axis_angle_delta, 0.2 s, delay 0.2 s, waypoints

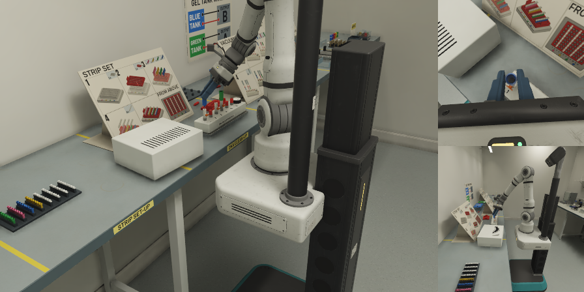R 408 -92 999, 43 49 -75, 74 -68 -2, 19. Base. Camera -444 1002 1463, 53 -73 -43, -82 -58 -2

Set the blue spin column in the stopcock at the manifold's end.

position: 0.0 0.0 -1.2; rotation: -0.07 -0.24 -0.97 0.7; gripper: 1.6
base: 0.0 0.0 0.1
